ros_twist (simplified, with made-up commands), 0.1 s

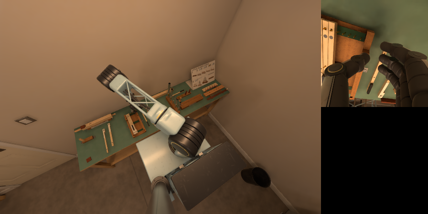R 687 126 94, 1 -7 -100, 27 -96 7, 20, tips 0 -23 176, 30 21 178, 0 20 178, -30 20 178. Base. Camera -1 173 1229, 45 -24 -86, -47 -88 0

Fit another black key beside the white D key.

twist: {linear: {x: 0.062, y: -0.226, z: -0.011}, angular: {x: -0.02, y: 0.04, z: 0.58}}
gripper: {position: 0.020}
thumb: {thumb_x: 0.000, thumb_y: 0.000, thumb_z: 0.000}
index: {index_x: 0.000, index_y: 0.000, index_z: 0.000}
middle: {middle_x: 0.000, middle_y: 0.000, middle_z: 0.000}
ring: {ring_x: 0.000, ring_y: 0.000, ring_z: 0.000}
cmd_vel: {linear: {x: 0.000, y: 0.000}, angular: {z: 0.00}}
